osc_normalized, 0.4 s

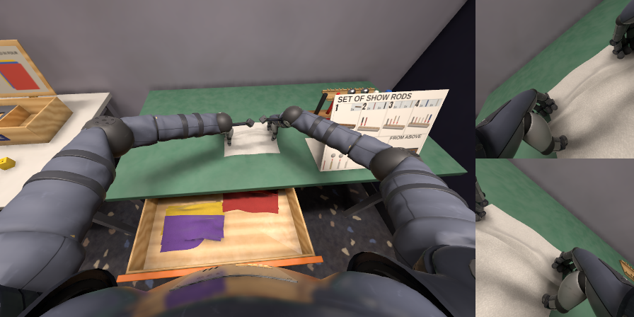R 673 -200 816, 2 3 -100, 100 4 2, 53, tips 15 12 124, 21 81 126, 4 80 125, -12 81 122, -27 82 109. L 652 9 816, 3 -3 -100, -100 -3 -3, 53, tips 15 -12 124, 21 -80 125, 4 -80 125, -12 -81 122, -28 -82 109. Base. Head -3 54. Camera 122 -4 1380, 58 -3 -81, -5 -100 0

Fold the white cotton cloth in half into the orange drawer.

[-0.002, -0.001, -0.003, 0.000, 0.000, 0.000, 0.54, -0.002, 0.054, 0.002, 0.000, -0.056, 0.001, 0.000, -0.050, 0.001, 0.000, -0.051, 0.000, 0.000, -0.047, 0.001, 0.000, 0.000, 0.000, 0.000, 0.000, 0.000, 0.51, 0.005, -0.058, 0.002, 0.000, 0.044, 0.001, 0.000, 0.043, 0.000, 0.000, 0.051, 0.001, -0.001, 0.051, 0.000, 0.000, 0.000, 0.000, 0.000, 0.000]
